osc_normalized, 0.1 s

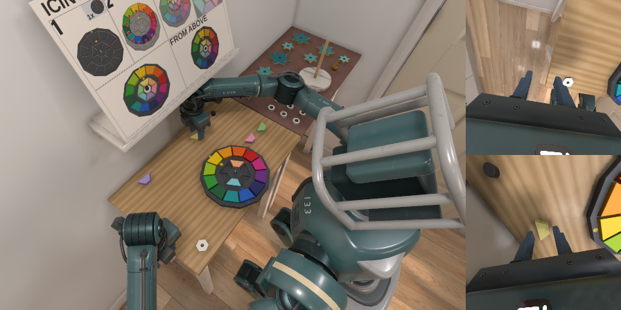R 570 -57 34, 1 1 -100, -97 23 -1, 38. L 349 321 97, 1 0 -100, -3 -100 0, 43. Base. Camera 123 359 819, 31 -45 -84, -80 -59 2

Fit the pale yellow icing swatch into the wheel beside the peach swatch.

[0.000, 0.000, -0.020, 0.000, 0.000, 0.000, 0.39, 0.000, 0.000, 0.000, 0.000, 0.000, 0.000, 0.21, 0.000, 0.000, 0.000]
